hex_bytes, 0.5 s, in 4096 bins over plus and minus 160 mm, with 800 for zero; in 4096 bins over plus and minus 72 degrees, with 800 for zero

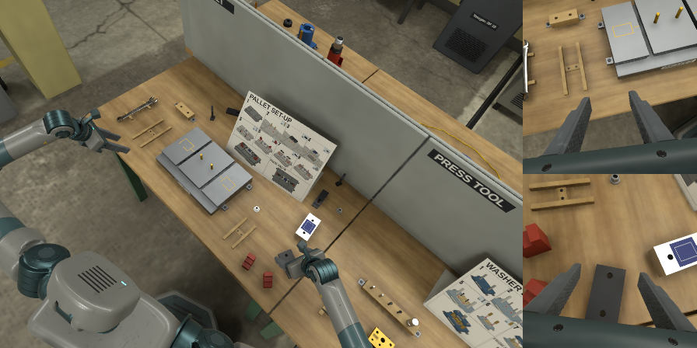R 227 1183 343, -23 86 45, 89 0 45, 90. L -425 1056 712, 41 85 34, 65 0 -76, 60. Base. Camera 1239, 9 86 50, 99 -10 0

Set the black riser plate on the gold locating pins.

76F8107EC7EB7FD8234BB8027FD80680080080088C800800800
